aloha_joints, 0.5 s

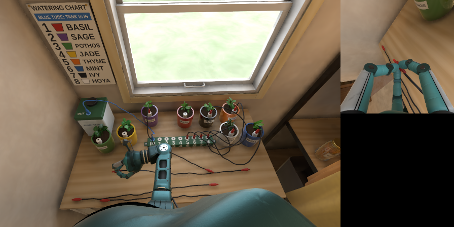R joints 41 11 68 87 -104 75, 449 -36 111, 39 66 -65, -25 -60 -76, 2, tips 0 -5 145, 10 6 150, -10 6 150. Torso joints 745. Base. Head -40 52. Camera 87 -49 874, 47 -40 -78, -65 -76 0
[0.721, 0.194, 1.180, 1.516, -1.812, 1.301, 0.01, 0.000, -0.005, 0.145, 0.010, 0.006, 0.150, -0.010, 0.006, 0.150, 0.745, 0.000, 0.000, 0.000, -0.702, 0.900]

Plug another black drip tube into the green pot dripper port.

[0.365, 0.102, 1.620, 1.333, -1.888, 1.245, 0.17, 0.000, -0.004, 0.144, -0.026, -0.014, 0.116, 0.026, -0.014, 0.117, 0.745, 0.000, 0.000, 0.000, -0.700, 0.900]
